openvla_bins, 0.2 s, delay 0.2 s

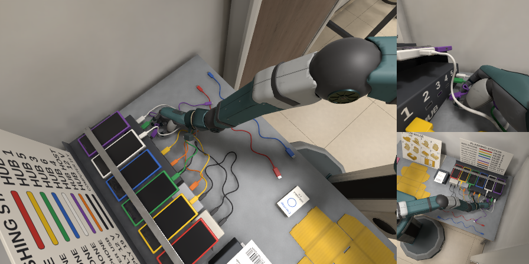R -149 -7 750, -62 56 56, -62 -78 9, 8, tips 16 31 124, 15 64 126, 6 44 74. Base. Camera 719, -5 -31 -95

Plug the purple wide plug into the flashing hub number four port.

127 129 127 120 138 127 29 128 127 127 128 128 128 128 128 128 128 128 128
